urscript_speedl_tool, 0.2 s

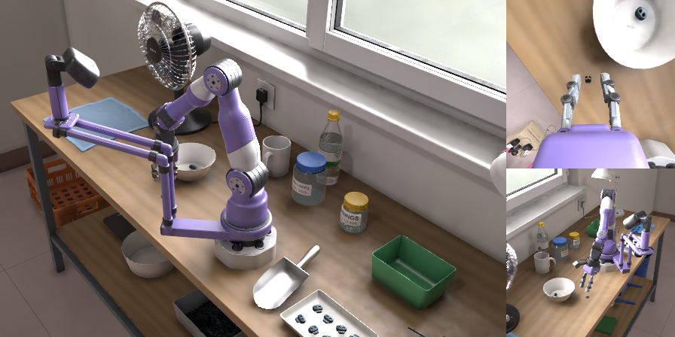R -213 861 1277, -10 93 35, 96 0 26, 32. Camera 924, 1 55 84, 100 -2 0

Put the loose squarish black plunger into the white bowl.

speedl(in_tool([-0.054, -0.027, 0.078, 0.04, -0.16, -0.24]), a=5)
rq_move(154)
